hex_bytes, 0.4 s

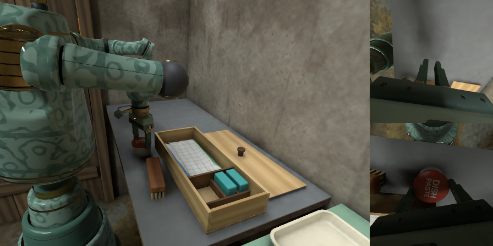R -162 411 764, 0 100 0, -67 0 74, 79. L -175 276 1015, 1 100 0, 92 -1 39, 16. Base. Camera 1263, 1 39 92, 100 -3 0

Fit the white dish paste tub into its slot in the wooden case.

8067FF72980280780050E800800800800800800DA0800800800
